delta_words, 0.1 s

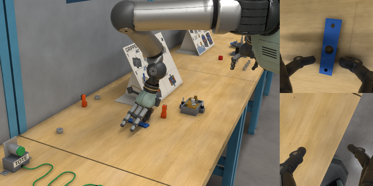R 535 474 1574, -1 92 39, 100 0 3, 89, tips 0 -54 146, 23 103 129, 0 53 147, -23 102 129. L 22 613 1191, -24 97 -6, 51 18 84, 44, tips 0 33 128, 23 -100 132, 0 -28 131, -23 -102 129. Base. Camera 619, 1 37 93, 100 -4 0

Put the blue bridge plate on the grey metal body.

R right 0 open 1t500500500i500499500m500500500r500500500 L down 2 away 2 tipaway 0 open 4t500505502i500497498m500499500r500500500 B500500500
